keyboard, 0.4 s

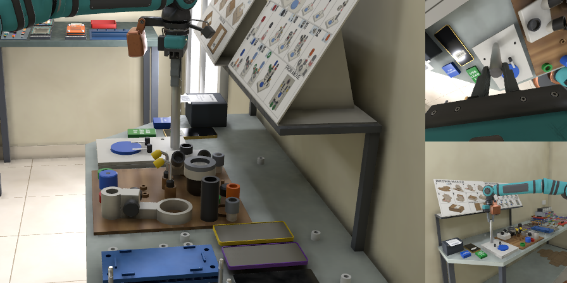R -79 431 1584, 0 100 0, -7 0 -100, 24. Camera 637, 1 35 94, 100 -4 0

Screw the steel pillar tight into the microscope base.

> f1 w1 e41 x8
